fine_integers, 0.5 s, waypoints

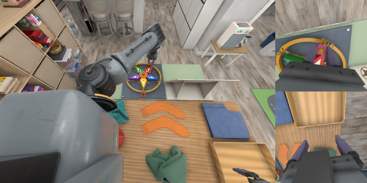R 628 -158 222, 14 2 -99, -2 -100 -2, 94. L 351 744 76, 0 0 -100, 90 -44 0, 35. Base. Head 86 63. Camera 165 63 781, 3 45 -89, 100 -7 0
62841,-15845,22164,-31156,333,-2260,9400,35069,74425,7648,-26671,-16587,70,3528,0,0,0,14994,10987

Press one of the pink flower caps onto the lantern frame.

62829,-15829,22143,-31150,333,-2257,9400,37459,74041,6660,-27009,-15991,-121,0,-2,-1,0,14990,10987
